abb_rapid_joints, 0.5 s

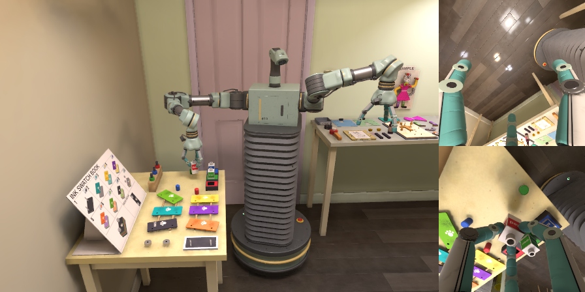R joints 103 68 -107 116 -119 100 79, 416 -366 95, 0 0 -100, -45 89 0, 32, tips 0 -23 146, 21 10 146, -22 12 146. L joints 115 -6 75 98 16 129 126, 361 476 336, 0 0 -100, 0 -100 0, 142, tips 0 82 147, 71 -41 147, -71 -41 147. Torso joints 313. Base. Camera 1708 129 777, -89 -25 -39, -25 97 -4
T_ROB_R: MoveAbsJ [102.8,68.1,-107.0,115.5,-118.8,100.1,78.7], vmax, fine, tool0;
T_ROB_R: g_MoveTo 32.0;
T_ROB_R: Set_thumb [0.0,-23.4,146.1];
T_ROB_R: Set_index [21.0,10.2,146.1];
T_ROB_R: Set_middle [-22.3,11.9,146.0];
T_ROB_L: MoveAbsJ [115.1,-5.9,75.0,97.7,16.1,128.7,125.6], vmax, fine, tool0;
T_ROB_L: g_MoveTo 142.1;
T_ROB_L: Set_thumb [0.0,82.0,146.6];
T_ROB_L: Set_index [71.1,-41.1,146.5];
T_ROB_L: Set_middle [-71.1,-41.0,146.5];
Set_torso [312.6];
Set_base [0.0,0.0,0.0];

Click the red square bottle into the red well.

T_ROB_R: MoveAbsJ [102.8,53.0,-103.5,109.3,-115.8,101.8,95.6], vmax, fine, tool0;
T_ROB_R: g_MoveTo 16.1;
T_ROB_R: Set_thumb [0.0,-5.6,138.2];
T_ROB_R: Set_index [-4.5,-2.3,132.3];
T_ROB_R: Set_middle [2.9,-1.1,133.0];
